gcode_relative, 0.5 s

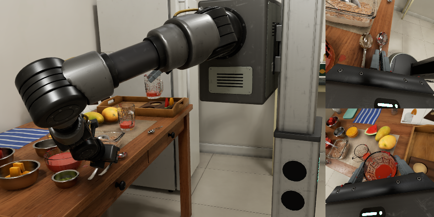R 587 -330 977, 61 47 -65, 61 -79 0, 80. L 434 205 784, 15 -81 -57, -98 -19 1, 6. Base. Camera -174 960 1178, 46 -86 -23, -88 -47 -4

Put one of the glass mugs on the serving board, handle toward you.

T1 G91 G1 X0.0 Y0.0 Z0.0 A0.0 B0.0 C0.0 S70.6
T2 G91 G1 X0.0 Y0.0 Z0.0 A0.0 B0.0 C0.0 S26.9
